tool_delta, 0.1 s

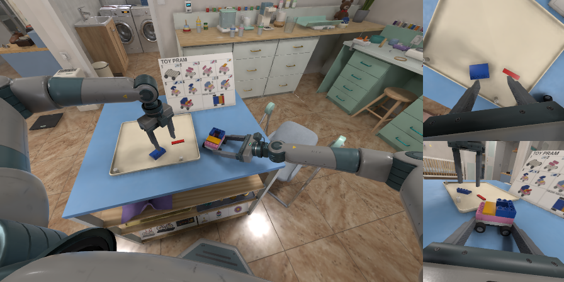R 43 557 463, -84 34 42, 45 0 89, 95. L -207 508 438, 0 100 1, 59 -1 81, 78. Base. Head 12 49. Camera 1378, 0 75 66, 100 0 0

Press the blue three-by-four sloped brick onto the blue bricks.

R500500501500500500490 L528461510501500503500 B500500500
